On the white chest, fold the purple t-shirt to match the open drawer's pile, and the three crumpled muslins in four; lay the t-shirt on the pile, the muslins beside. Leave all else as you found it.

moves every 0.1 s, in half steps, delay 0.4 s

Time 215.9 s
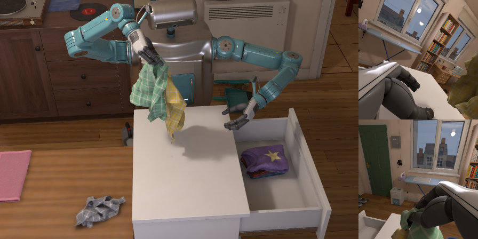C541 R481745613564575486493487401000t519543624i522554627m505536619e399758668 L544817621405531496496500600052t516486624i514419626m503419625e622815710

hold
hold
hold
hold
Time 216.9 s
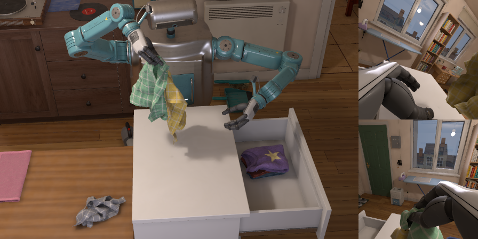C541 R481745613564575486493487401000t519543624i522554627m505536619e399758668 L544817621405531496496500600052t516486624i514419626m503419625e622815710

R494502504500524500500 L496494505502492490500i499502500
R494502504500524500500 L494494504501492492500i499500499
R493502506499524502500 L493494506501492492500i499502499
R493504506499524502500e509480515 L491494505502492490500i498501499
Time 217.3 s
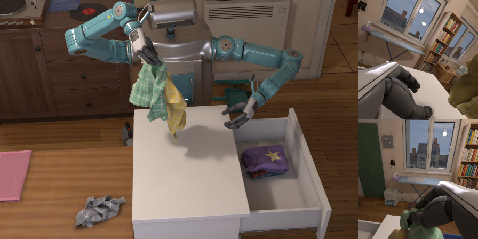C541 R480745613562575479482487402000t519543624i522554627m505536619e399756670 L543817621407535493492499600044t515481624i515420626m504424626e622813711

R494504504500524500500e511480516 L491494505502492490500i498501500
R494504504500524500500 L489492504501492492500e502492496
R492504503500524500500 L491492505501492492500
R493504506500524500500 L489492504502492490500
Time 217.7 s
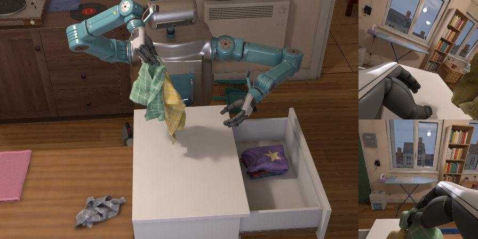C541 R478746614557576468465487407000t519543624i522554627m505536619e401753672 L542816622410541488487499599042t515481624i515422626m504425626e623811711

R493506506502524501500 L487494505502492490500
R494506504502524501500 L488494503500492491500
R494504504500524500500 L488492503500494491500
R494506504500524500500 L487492505501494492500
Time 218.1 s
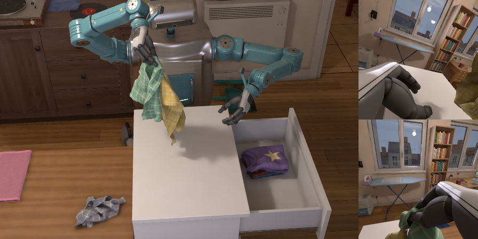C541 R476746614551575458450487415000t519543624i522554627m505536619e403749674 L541815623413547483480499598041t515481624i515423626m504426626e623809710

R492508503500524500500 L487492505501492492500
R494508504500524500500 L485492504501494492500
R493508506500524500500 L485492504501496494500
R493510506500524500500 L481492504
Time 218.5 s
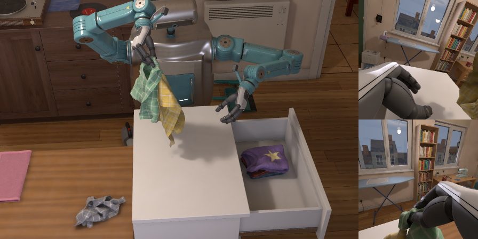C541 R475747615543576450436487424000t519543624i522554627m505537619e407747676 L538814623418553479475500597041t515481624i515423626m504426626e622810707

R494514504500524500500 L479492504
R494518504500524500500 L474490504
R493520506500524500500 L470490504
R493522506502524501500e520494504 L466492502
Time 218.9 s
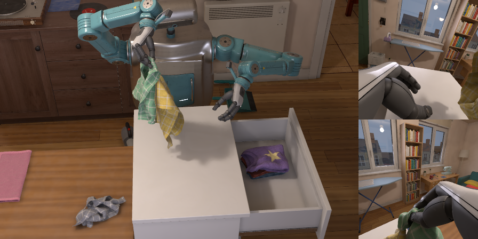C541 R473749616533576444423487437000t519544624i522554627m505537619e411745676 L535812624422558476471500596041t515481624i515423626m504426626e620810702

R491524505502524501500e520494504 L466492502
R493524506499524502500e521490507 L463490503
R493526506499522502500e521488512 L463488503
R496522505500518500500e518492508 L468492503
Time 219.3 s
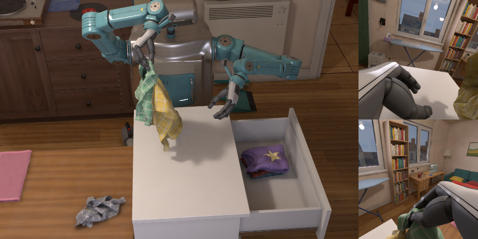C541 R471752616525575439415487449000t519544624i522554627m505537619e416744676 L531810625422558476470500595041t515481624i515423626m504426626e618811696

R497516503500514500500e513498501 L478496501
R497508501500508500500 L488496501
hold
hold
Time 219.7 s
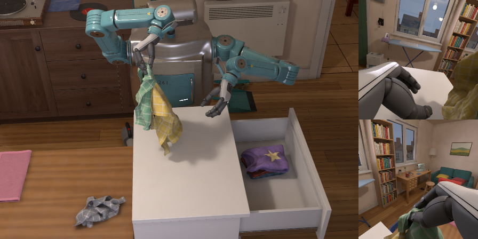C541 R469758617512575435407486466000t519544624i522555627m505537619e420742678 L523808626422558476470500596041t515481624i515423626m504426626e614812688

hold
hold
hold
hold
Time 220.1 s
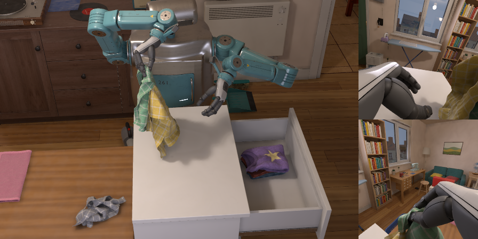C541 R468760618508575435405486473000t519544624i522554627m505537619e422741678 L520807626422558476470500596041t515481624i515423626m504426626e612812685

hold
hold
hold
hold
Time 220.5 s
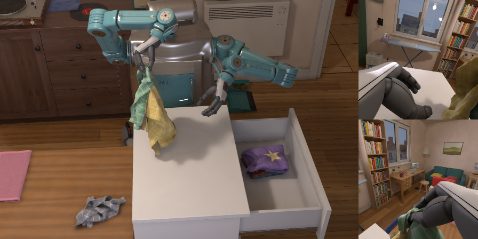C541 R468760618508575435405486473000t519544624i522554627m505537619e422741678 L520807626422558476470500596041t515481624i515423626m504426626e612812685

hold
hold
hold
hold
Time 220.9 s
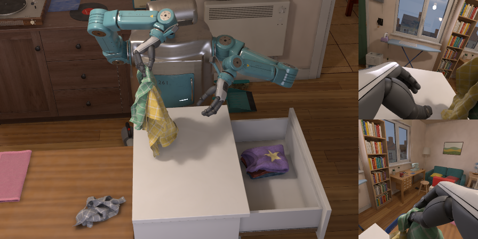C541 R468760618508575435405486473000t519544624i522554627m505537619e422741678 L520807626422558476470500596041t515481624i515423626m504426626e612812685

hold
hold
hold
hold
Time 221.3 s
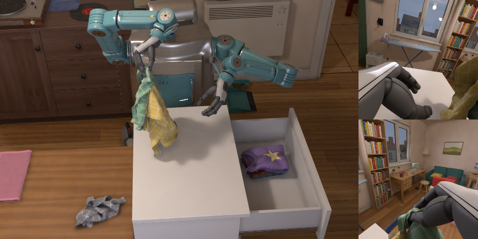C541 R468760618508575435405486473000t519544624i522554627m505537619e422741678 L520807626422558476470500596041t515481624i515423626m504426626e612812685

R507498485500498500500 L513498499
R514496469500496500500 L530498500
R520496454500494500500 L550496500
R524496445500492500500 L561494501
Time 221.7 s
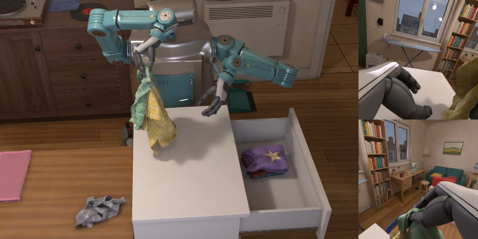C541 R468760618508575435405486473000t519544624i522554627m505537619e422741678 L520807626422558476470500596041t515481624i515423626m504426626e612812685

R525496448500490500500 L564492500
R527498455500490500500 L560494498
R524498467498490499500 L555494498
R522500475498490499500 L549494498
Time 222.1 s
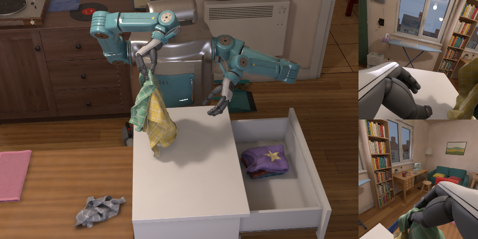C541 R471759611510576435406487469000t519544624i522555627m505537619e425743676 L527807626422558476470500596041t515481624i515423626m504426626e615811691

R520502489500488500500 L544492500
R519506502500486500500e494498504 L540494498
R516518514498484499500 L536496498
R514530524498482499500 L532494497
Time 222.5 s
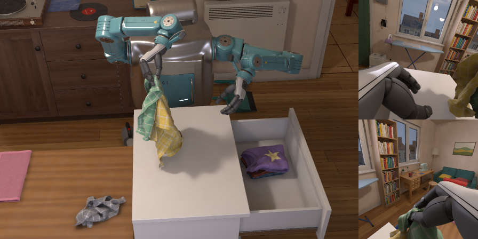C541 R477759602515576436408487463000t519544624i522555627m505537619e430745672 L539805626422558476470500596041t515481624i515423626m504426626e621808703

R512542532500480500500 L530494496
R512550538502480501500 L528494495
R513556541503482499500 L527494494
R513558541501482498500e469506497 L524494495
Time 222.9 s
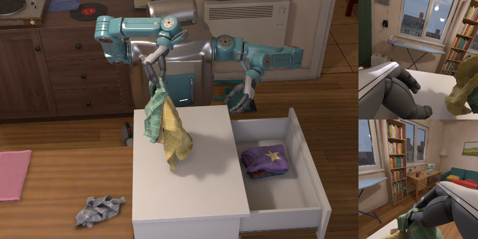C541 R481761602520575438412487455000t519544624i522555627m505537619e429746672 L547804625422558476471500596041t515481624i515423626m504426626e623806710

R512556538500482500500 L519496496
R509552535502480501500 L517496497501502503500
R509552528502476501500 L516498494499506506500
R510550522502472501500 L514498493499510513500
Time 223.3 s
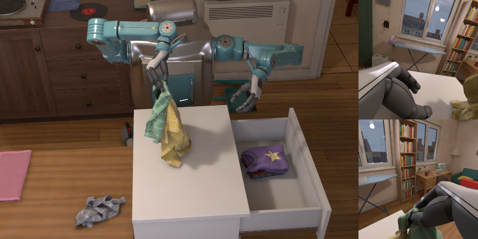C541 R484772611530575441420487442000t519545624i522555627m505537619e421747671 L553803624422558476471500596041t515481624i515423626m504426626e624804714

R510550522500470500500 L511498494498512514500
R509550524500470500500 L511496494498512514500
R510552522502472501500e469522491 L510496493498512514500
R509550519503472499500e468522492 L510496491498512514500
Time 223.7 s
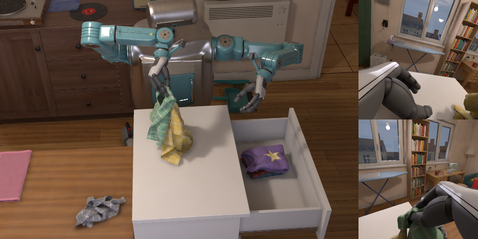C541 R486784618539575447430486430000t519545624i522555627m505537619e415750669 L557802623420555478473500596041t515481624i515423626m504426626e624804716

R509550519501470498500 L510498493496512514500
R507550518500470500500 L509498495496512514500
R508550517500470500500 L509498495498512514500
R511548516502472501500 L509500495498512514500
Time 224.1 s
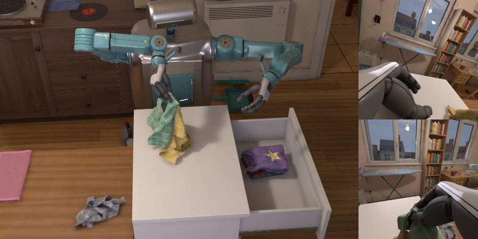C541 R489793622548576455444486418000t519545624i522555627m505537619e408755667 L559801623413547484481499598041t515481624i515423626m504426626e624804717

R510548513503472503500 L506500496497510512500
R510546511502472505500e482528492 L505500498499508508500
R511544509503474508500e490520493 L504500500
R512542508505476513500e499514493 L506500501
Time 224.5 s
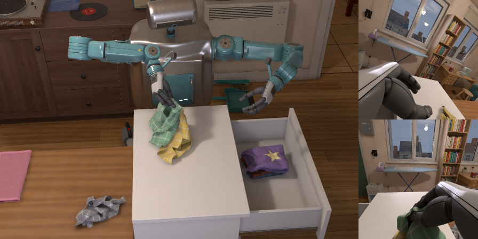C541 R491805627557575468465487407000t519545623i522555627m505537619e401761664 L561800621407536492491499600041t515481624i515423626m504426626e624805716

R512542508506476516500e501512492 L506500501
R514542508506474516500e506512492 L504500500
R512542508507476514500e504512491 L504500500
R513542506507476514500e507512490
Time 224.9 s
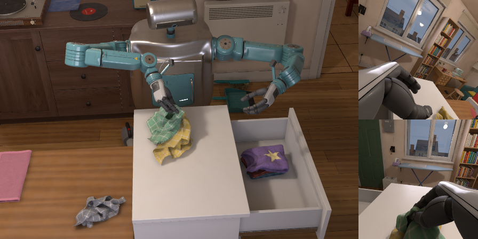C541 R494814630558579481484487402000t519545623i522555627m505537619e398767662 L562800621405532496496500600041t515481624i515423626m504426626e624807715

R513540506506476516500e511510490 L504500500
R515538507504476515500e516508489 L504502502
R514538504506476516500e517504490 L504500500
R514538502507476514500e518508488
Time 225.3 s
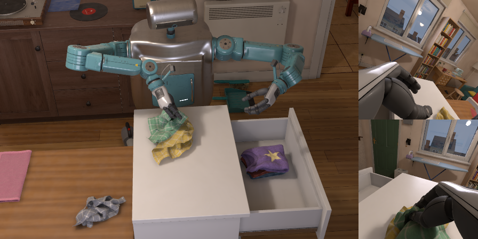C541 R496822632552585493501491400000t519546623i522555627m505537619e399770660 L562800621405532496496500600041t515481624i515423626m504426626e624807715

R513530501504480511500e515504491 L502500501
R506522501503486508500e511504494
R504510502
R502504501501498503500
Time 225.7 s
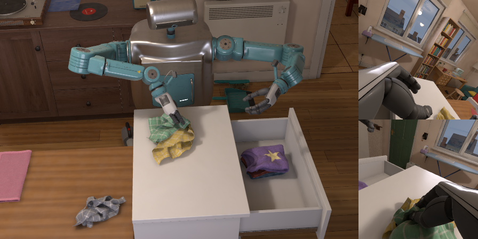C541 R499832633541591506521497402000t519546623i522555627m505537619e402771658 L563800621405532496496500600041t515481624i515423626m504426626e624807715

hold
hold
hold
hold
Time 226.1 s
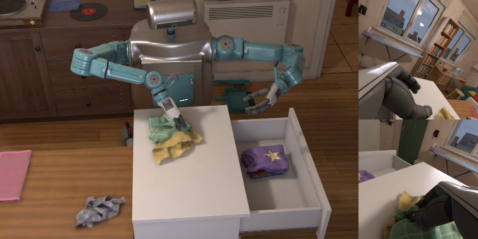C541 R500836634536593511530500405000t518546623i522555627m505537619e404772657 L564800621405532496496500600041t515481624i515423626m504426626e624807716

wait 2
Rt501527485i496472487m500501501
Rt499509494i498488494m499514504
Rt497485501i499509499m499530507
Rt497474502i499517499m499535507
Rt496470503i498518498m499532506
Rt498482501i499512499
Rt499494500m500504500
Ri500499500
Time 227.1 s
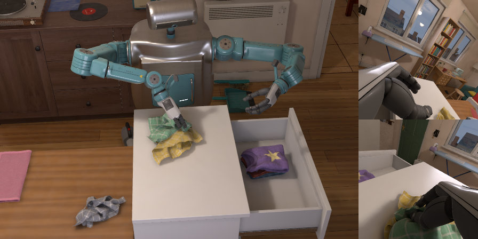C541 R500836634536593511530500405000t519547622i523557627m505539618e404772657 L564800621405532496496500600041t515481624i515423626m504426626e624807716

Rt500501500i500499500
hold
hold
hold
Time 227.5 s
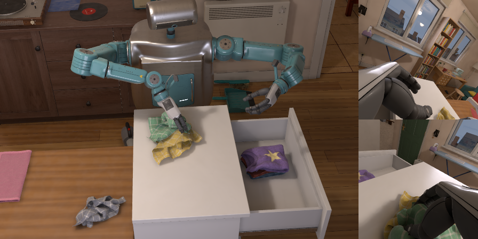C541 R500836634535593512530500405040t515519625i521574625m504575625e404772657 L564800621405532496496500600041t515481624i515423626m504426626e624807716

R499482497
R499462493
R497444488
R495438482
R494448480498506504500e503468517
R493468477498512510500
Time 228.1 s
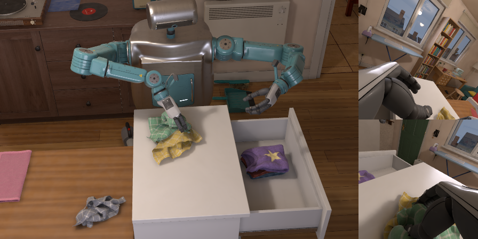C541 R500834633536593512530500405039t515520625i521574625m504574625e404772657 L564800621405532496496500600041t515481624i515423626m504426626e624807716

R493484477497518516500
R490490474497522521500
R487492470497524523500
R485494469497524523500
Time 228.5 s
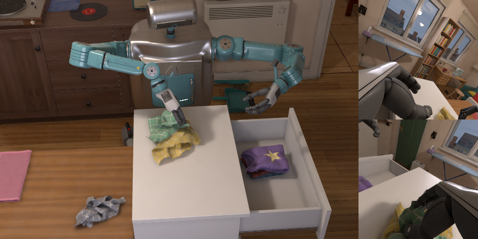C541 R498823630534593510527500404039t515520625i521573625m504574625e403766660 L563800621405532496496500600041t515481624i515423626m504426626e624807716

R483494469497524523500
R484496467497526523500
R483498464495526522500
R481500463496524520500
